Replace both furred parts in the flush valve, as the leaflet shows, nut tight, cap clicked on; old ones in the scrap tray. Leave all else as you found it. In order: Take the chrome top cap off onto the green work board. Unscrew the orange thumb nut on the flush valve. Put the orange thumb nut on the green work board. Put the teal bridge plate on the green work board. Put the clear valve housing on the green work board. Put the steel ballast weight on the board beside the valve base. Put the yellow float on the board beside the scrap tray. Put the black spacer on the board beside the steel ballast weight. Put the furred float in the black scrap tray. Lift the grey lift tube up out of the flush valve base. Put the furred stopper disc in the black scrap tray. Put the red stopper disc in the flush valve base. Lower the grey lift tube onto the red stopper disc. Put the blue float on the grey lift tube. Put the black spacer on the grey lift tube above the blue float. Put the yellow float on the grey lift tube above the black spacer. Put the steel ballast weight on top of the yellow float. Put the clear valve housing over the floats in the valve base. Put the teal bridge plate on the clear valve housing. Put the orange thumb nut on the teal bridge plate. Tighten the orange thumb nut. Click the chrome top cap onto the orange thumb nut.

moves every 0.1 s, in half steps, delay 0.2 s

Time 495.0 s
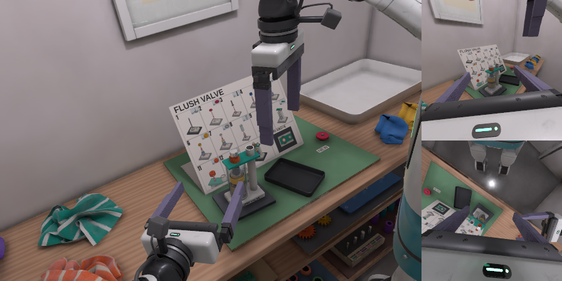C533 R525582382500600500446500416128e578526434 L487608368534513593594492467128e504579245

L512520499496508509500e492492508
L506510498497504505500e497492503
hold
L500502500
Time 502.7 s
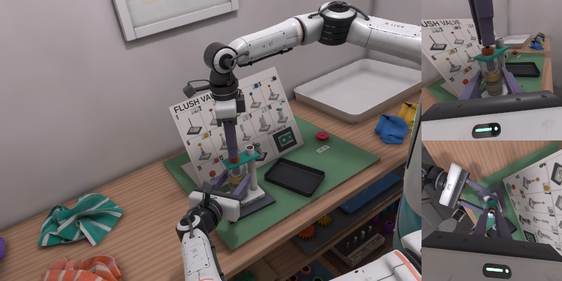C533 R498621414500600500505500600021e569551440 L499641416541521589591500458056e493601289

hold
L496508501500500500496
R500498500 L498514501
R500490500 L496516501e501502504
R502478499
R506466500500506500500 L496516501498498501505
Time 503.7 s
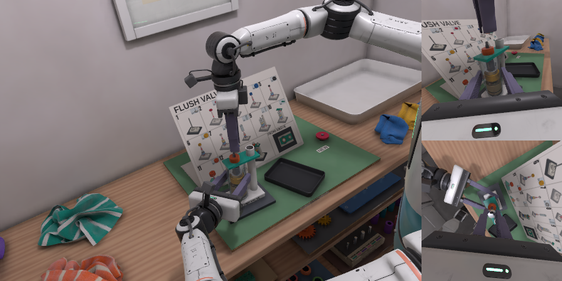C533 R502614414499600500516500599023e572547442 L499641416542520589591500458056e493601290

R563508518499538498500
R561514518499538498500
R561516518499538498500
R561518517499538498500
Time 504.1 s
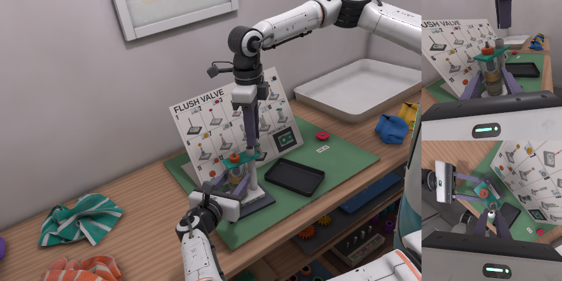C533 R516616418499600500543500590021e583545452 L499641416542520589591500458056e493601290

R559518517499538498500
R559520517499538498500
R559524517499538498500
R557526518499538498500
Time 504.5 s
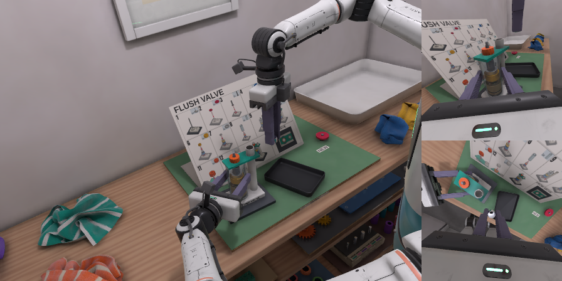C533 R529619422499600500567500574021e594545459 L499641416542520589591500458056e493601290

R557526518499538498500
R556526516499538498500
R556528516500538500500
R554532516500538500500
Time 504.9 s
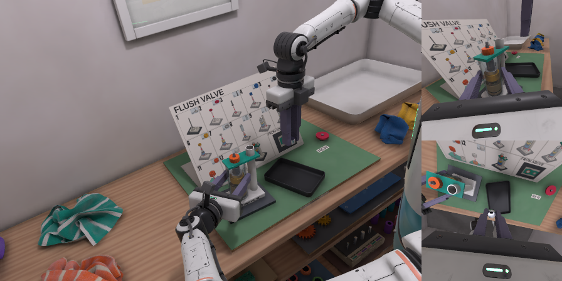C533 R542625425500600500586500552021e605546465 L499641416542520589591500458056e493601290

R554534516499538498500e548508516
R552534517499538498500
R552536515499538498500 L498516499
R550538515499538498500
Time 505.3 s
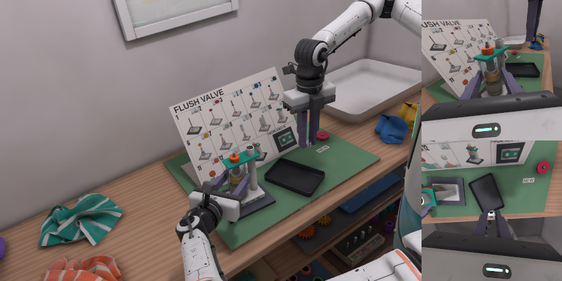C533 R554632428499600500597501525021e616548468 L499641416542520589591500458056e493601290

R550540515501538498500
R547544514502538499500
R543548513500538500500
R541550512500538500500
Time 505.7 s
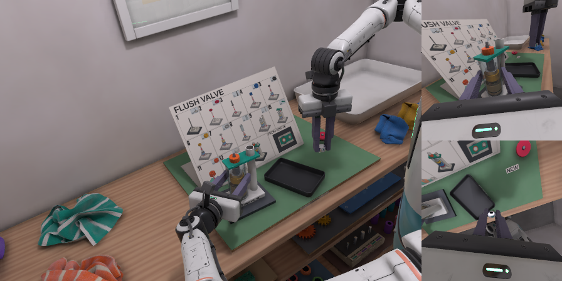C533 R566641431500600500600500496021e626554471 L499641416542520589591500458056e493601290

R536552511499538498500
R529558509499538498500
R522560506500536500500e518538503
R514560505502530499500e505538505
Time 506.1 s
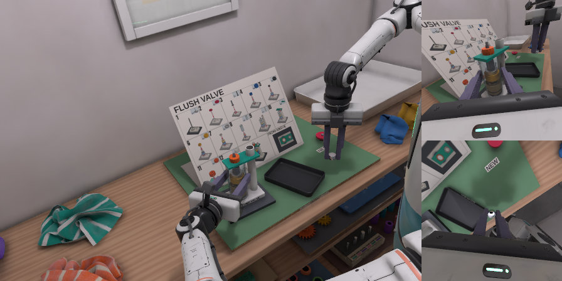C533 R574653433500600500594500467021e633560472 L499641416542520589591500458056e493601290

R505556503502524499500e499542504
R499544502500514500500e494530502
R500530500
R498514501
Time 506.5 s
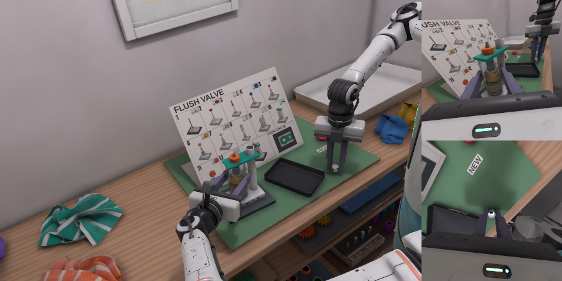C533 R576665434500600500587500450021e633569473 L499641416541520589591500458056e493601290

hold
hold
R501502502500500500512
hold
hold
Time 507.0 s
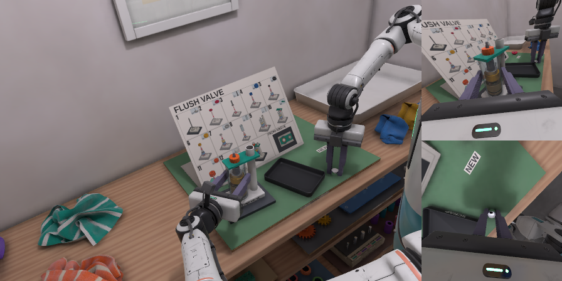C533 R576666434500600500587500450021e633569473 L499641416541520589591500458056e493601290

R498502501
hold
hold
hold
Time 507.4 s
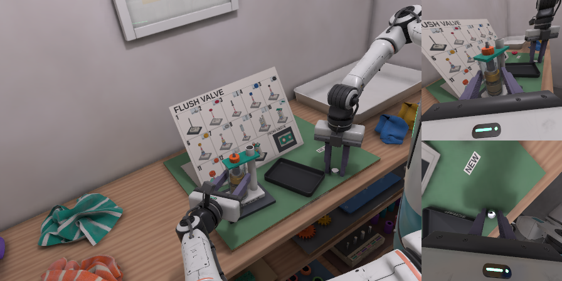C533 R576666434500600500587500450033e633569473 L499641416541520589591500458056e493601290

R498484501
R498464501500500500504
R496438499
R489418497
R471412493500502500500
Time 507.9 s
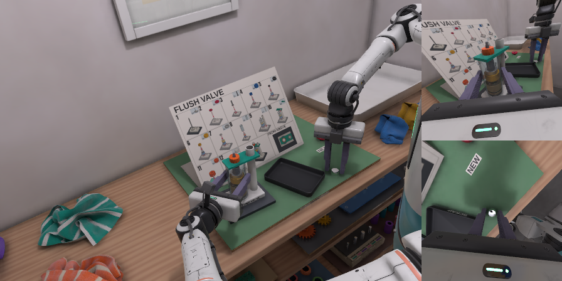C533 R576661434500600500587500450033e635567472 L499641416541520589591500458056e493601290

R455416487500504500500e460458497
R438422484
R429430482499502498500
R422440480499504498500
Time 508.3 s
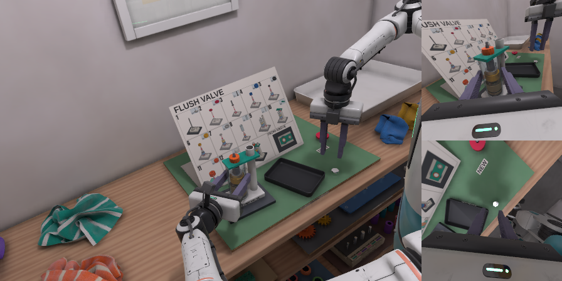C533 R568642432499600501586501449037e628558472 L499641416541520589591500458056e493601290

R416446480
R413450478498504501500
R411454477
R409458477501502502500
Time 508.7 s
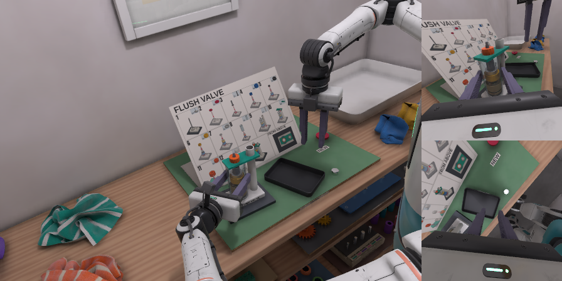C533 R549627427500600500584500446037e611551468 L499641416541520589591500458056e493601290

R406464476501502502500e422474459
R406468476500504500500
R404472477500504500500
R402476477501504502500
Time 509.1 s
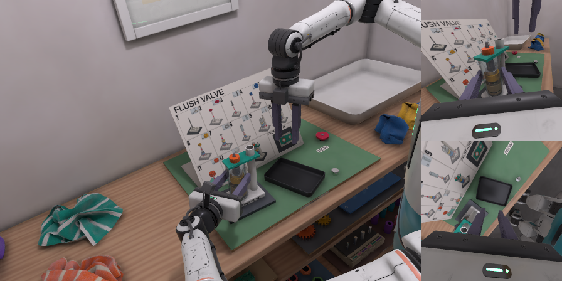C533 R531619422500600500583500445037e593546459 L499641416541520589591500458056e493601290

R402482477
R404492477501502502500
R411502479501504502500
R436514486
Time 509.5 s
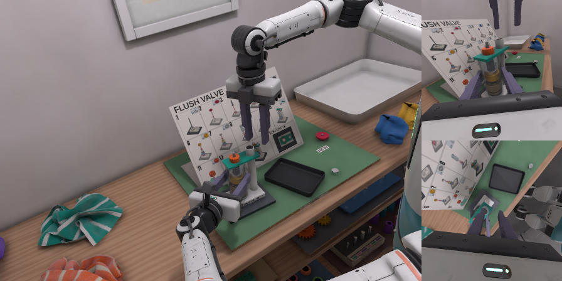C533 R510614417501600500582499443037e576546446 L499641416541520589591500458056e493601290

R463522494
R484516500
hold
hold
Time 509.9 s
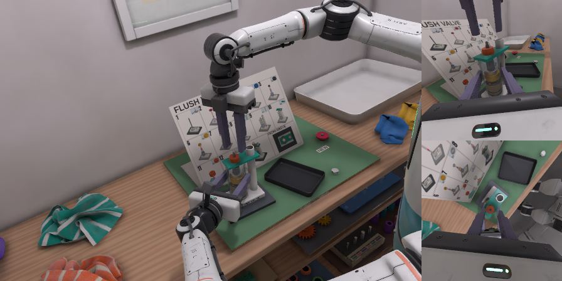C533 R498617413500600500581500442037e569549439 L499641416541520589591500458056e493601290

hold
R499502502
R499504502
R497504503
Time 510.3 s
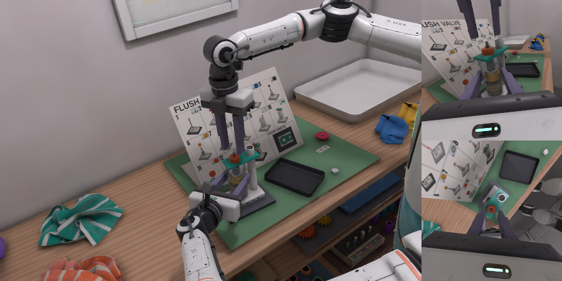C533 R498617414500600500581500442037e569549439 L499641416541520589591500458056e493601290

hold
R499502502
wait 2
R498504501500506500500
R498510501500514500500
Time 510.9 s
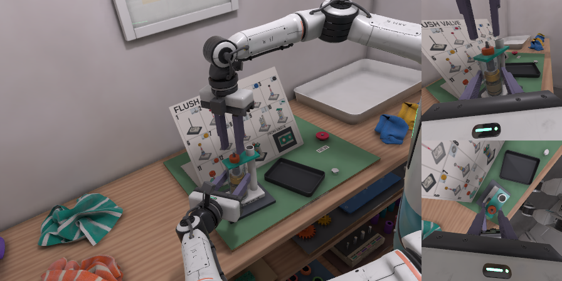C533 R498617414500600500581500442037e569549439 L499641416541520589591500458056e493601290

R501518502500524500500
R501522502499532498500
R501524502499536498500
R498526501500534500500
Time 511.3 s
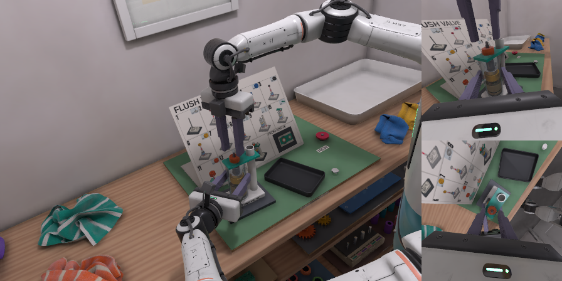C533 R498620414500600501572501431037e569550439 L499641416541520589591500458056e493601290

R499524502500524500500
R500518500500512500500
R498510501
hold
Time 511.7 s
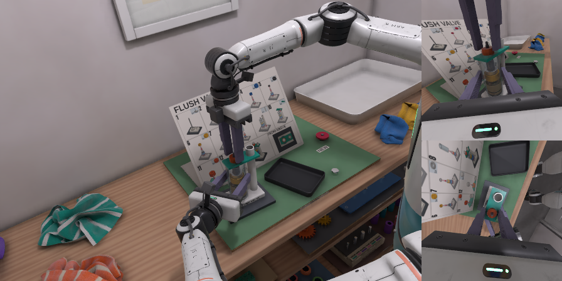C533 R498625414500600500556500417037e569552440 L499641416541520589591500458056e493601290

hold
R500502500500500500463
hold
hold
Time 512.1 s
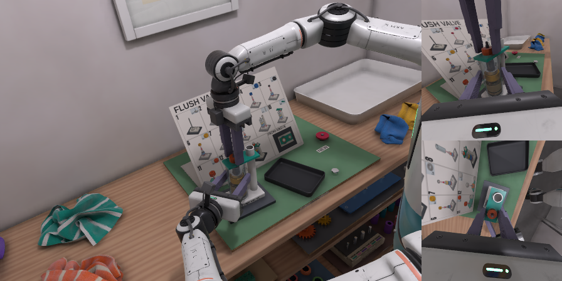C533 R498626414500600501556500417037e569552440 L499641416541520589591500458056e493601290

hold
hold
hold
R499500502500482500500
R499500502500458500500
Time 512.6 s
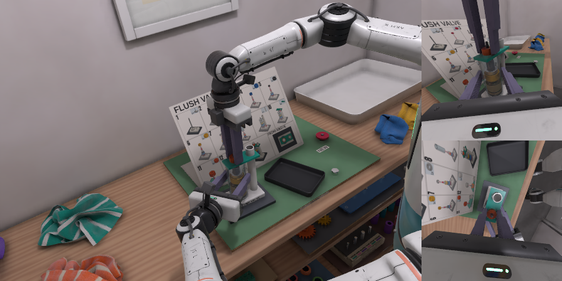C533 R498626414500600500556500417027e569552440 L499641416541520589591500458056e493601290

R499500502500428500500
R499500502500404500500
R498500501500394500500
R498500501500392500500
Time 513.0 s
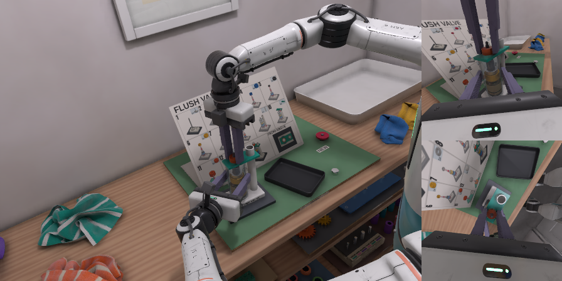C533 R498626414500600500584500446027e569554440 L499641416541520589591500458056e493601290

R498500501500392500500
R499500502500392500500
R501500502500392500500
R501500502500390500500
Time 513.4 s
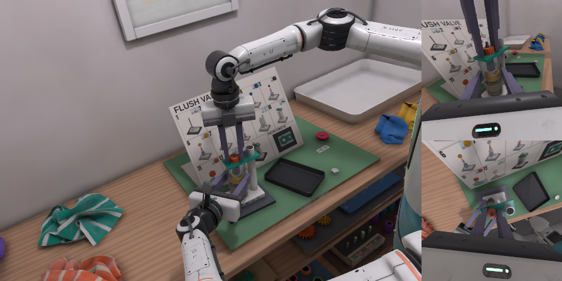C533 R498625414500600500597500524027e568556441 L499641416541520589591500458056e493601290

R501500502500390500500
R501500502500392500500
R501500502500392500500
R501500502500392500500
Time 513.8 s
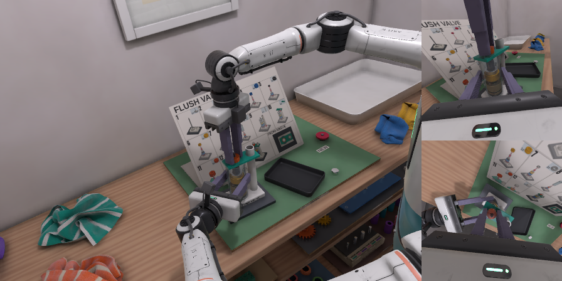C533 R498625414500600500548500587027e568558441 L499641416541520589591500458056e493601290

R501500502500392500500
R501500504500392500500
R501500504500392500500
R501500504500390500500
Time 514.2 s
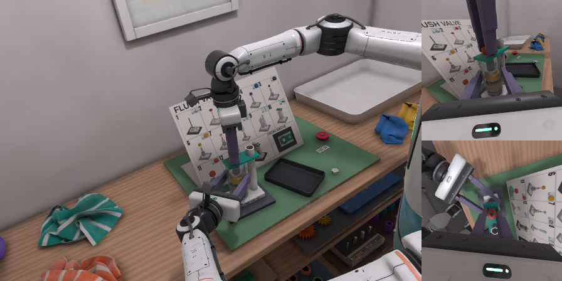C533 R498625414500600500469500595027e568559441 L499641416541520589591500458056e493601290

R501500504500390500500
R501500504500392500500
R499500504500392500500
R499500504500392500500e500496500
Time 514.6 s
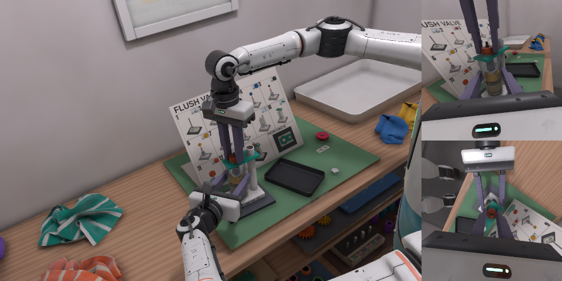C533 R498625414500600500409500542027e568561441 L499641416541520589591500458056e493601290

R499500504500392500500
R499500504500392500500
R499500504500392500500
R499500504500392500500
